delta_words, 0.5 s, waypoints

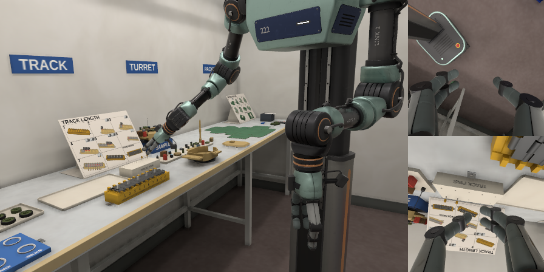R -261 316 1297, -66 66 37, -37 15 -92, 14, tips 0 -16 145, 12 15 147, -12 15 146. L 218 338 585, 4 100 2, -6 2 -100, 62, tips 0 40 146, 12 -39 147, -12 -39 147. Base. Camera 441, 0 20 98, 100 3 0

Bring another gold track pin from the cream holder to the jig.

R left 25 up 2 away 62 tipnear 24 cw 37 tipleft 18 open 1t500500500i500500500m500500500 L right 0 tipaway 0 close 1t500500500i500501500m500500500
